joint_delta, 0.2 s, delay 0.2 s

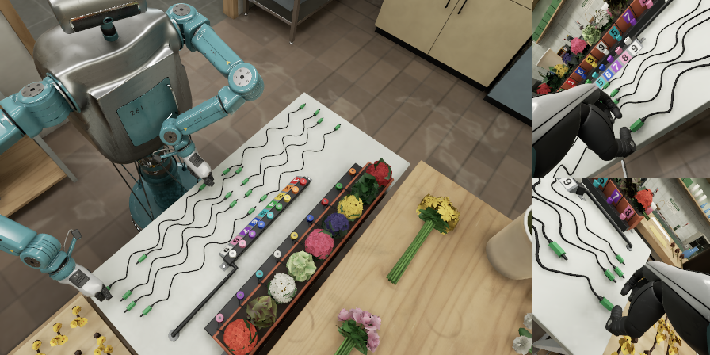R joints 104 91 -128 110 55 -28 31, 413 -464 886, 1 -5 -100, 99 12 0, 13, tips 17 26 107, 17 66 108, 6 44 74. L joints 93 1 -119 117 46 -92 132, 358 -4 887, -1 5 -100, -99 -12 0, 10, tips 17 -28 106, 18 -63 107, 6 -43 74. Torso joints 336. Base. Camera 875 -326 1945, -30 40 -87, 74 67 5

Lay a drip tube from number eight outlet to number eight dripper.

R500498499499497501503496t500503499i500500500m500500500 L495501500497494499498501t500500500i500498501m500499500 B500500500
